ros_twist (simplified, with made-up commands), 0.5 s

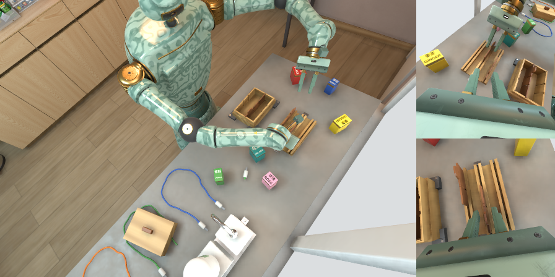R 673 9 49, 0 55 -84, 100 -1 0, 28. L 631 177 138, 27 -72 -64, -94 -35 -1, 28. Base. Camera 792 -409 870, -40 23 -89, 74 65 -17

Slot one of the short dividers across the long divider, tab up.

right_twist: {linear: {x: -0.001, y: 0.000, z: -0.002}, angular: {x: -0.02, y: 0.00, z: 0.00}}
right_gripper: {position: 0.000}
left_twist: {linear: {x: 0.000, y: 0.000, z: 0.000}, angular: {x: 0.00, y: 0.00, z: 0.00}}
left_gripper: {position: 0.028}
cmd_vel: {linear: {x: 0.000, y: 0.000}, angular: {z: 0.000}}
